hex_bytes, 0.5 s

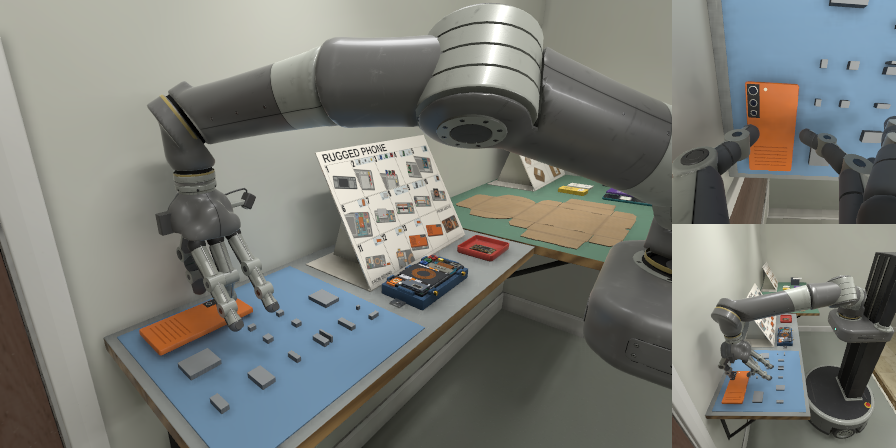R -210 314 567, 2 100 1, 72 -1 -69, 52, tips 0 -45 176, 30 123 158, 0 31 176, -30 120 161. Base. Camera 1183, 0 33 94, 100 1 0

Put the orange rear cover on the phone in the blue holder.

70C7509007F87F68049AD8007E180980081E7E180087A81B8008147F6800800800
